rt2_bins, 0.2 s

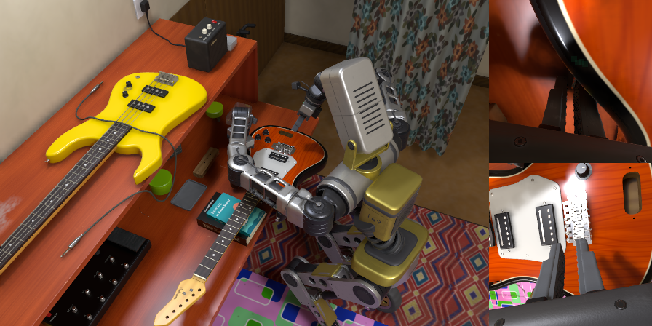R 382 -123 165, 26 37 -89, 33 -90 -28, 14. L 542 20 13, 1 7 -100, -98 18 0, 9. Base. Camera -360 962 1368, 47 -50 -73, -75 -66 -3

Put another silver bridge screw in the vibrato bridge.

0 128 128 128 128 128 128 222 128 128 128 128 128 128 253 128 128 128
